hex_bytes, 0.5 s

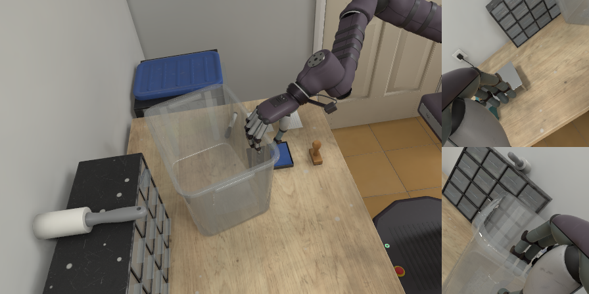R 36 688 676, -31 94 -14, -87 -34 -37, 25, tips 14 22 141, 22 63 142, 4 61 142, -14 63 138, -30 69 121. L 447 570 226, 0 100 0, 100 0 8, 114, tips 15 24 137, 21 -109 141, 4 -109 141, -13 -110 136, -28 -111 118. Camera 897, -9 70 71, 99 13 0

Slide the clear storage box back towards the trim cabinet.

8057FD803800800800FFF82E9447787E07097B580871A7BB82675F7E381E71D7E2800800800800800800000800800800800800800800800800800800800800800800
